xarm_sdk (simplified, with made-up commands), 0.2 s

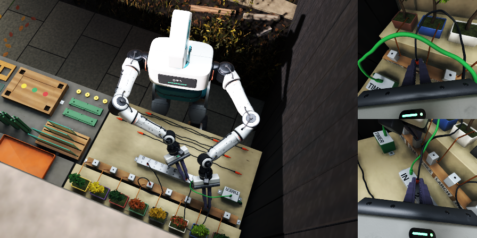R 583 116 59, 56 43 -71, 61 -79 0, 11. L 716 249 92, 67 20 -71, 29 -96 1, 10. Base. Camera 990 117 1793, -39 -5 -92, -15 99 2
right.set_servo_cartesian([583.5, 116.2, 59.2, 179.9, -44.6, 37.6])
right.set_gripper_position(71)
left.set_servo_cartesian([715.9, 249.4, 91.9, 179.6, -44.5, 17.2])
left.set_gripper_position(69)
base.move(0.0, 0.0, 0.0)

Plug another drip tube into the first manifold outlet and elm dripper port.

right.set_servo_cartesian([583.0, 115.3, 61.2, 179.8, -44.4, 37.6])
right.set_gripper_position(170)
left.set_servo_cartesian([714.9, 249.7, 93.9, 179.5, -44.4, 17.2])
left.set_gripper_position(135)
